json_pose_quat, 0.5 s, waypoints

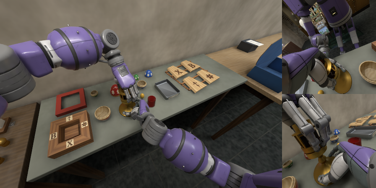R 486 -8 834, 47 66 -59, 82 -57 1, 47, tips 23 5 124, 19 90 125, 6 44 73, -10 41 65. L 489 5 931, 1 1 -100, 87 50 1, 51, tips 15 -15 124, 22 -80 126, 4 -82 125, -13 -77 121. Base. Head -10 49. Camera 168 -13 1294, 65 -11 -75, -17 -99 0
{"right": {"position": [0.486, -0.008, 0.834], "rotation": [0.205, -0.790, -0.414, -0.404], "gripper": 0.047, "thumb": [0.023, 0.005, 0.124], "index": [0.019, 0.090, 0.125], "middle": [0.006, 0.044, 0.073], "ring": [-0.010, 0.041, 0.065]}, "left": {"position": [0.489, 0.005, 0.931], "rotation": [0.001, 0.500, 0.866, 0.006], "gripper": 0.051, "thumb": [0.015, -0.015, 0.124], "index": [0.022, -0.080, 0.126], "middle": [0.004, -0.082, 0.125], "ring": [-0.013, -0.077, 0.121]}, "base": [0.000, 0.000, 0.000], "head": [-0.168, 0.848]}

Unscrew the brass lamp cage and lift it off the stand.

{"right": {"position": [0.485, -0.009, 0.825], "rotation": [0.205, -0.795, -0.413, -0.394], "gripper": 0.043, "thumb": [0.015, 0.008, 0.124], "index": [0.015, 0.087, 0.125], "middle": [0.006, 0.044, 0.072]}, "left": {"position": [0.487, 0.002, 0.931], "rotation": [0.001, 0.021, 1.000, 0.000], "gripper": 0.036, "thumb": [0.018, -0.050, 0.114], "index": [0.021, -0.057, 0.121], "middle": [0.004, -0.068, 0.122], "ring": [-0.013, -0.074, 0.121]}}
